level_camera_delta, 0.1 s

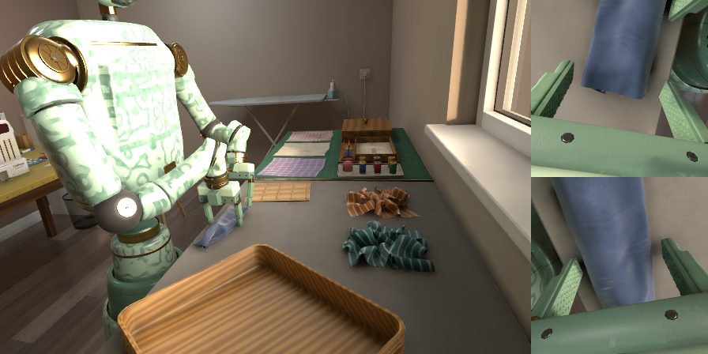R -154 436 903, 4 99 11, 95 0 -30, 82. L -131 413 986, -11 94 -32, -96 -1 29, 88. Base. Camera 454, -3 33 95, 100 8 0

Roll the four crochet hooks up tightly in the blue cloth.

R500501500 L498510497500500500500 B500500500
